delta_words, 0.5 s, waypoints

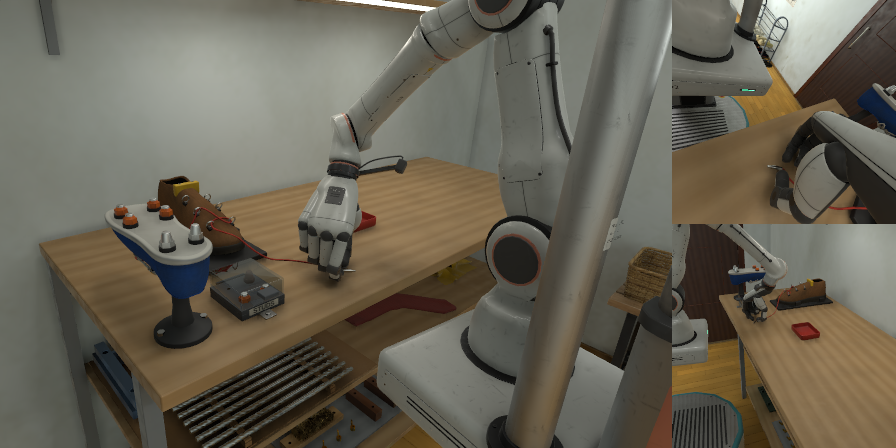R 27 446 838, 2 100 9, -28 9 -96, 6, tips 24 47 154, 25 86 156, 9 62 106, -14 57 94, -30 56 85. Base. Camera 445, 2 37 93, 100 -4 0

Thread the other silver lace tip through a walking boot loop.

R up 1 away 1 tipaway 0 close 6t500505500i500493500m500500500r500500500l500500500 B500500500
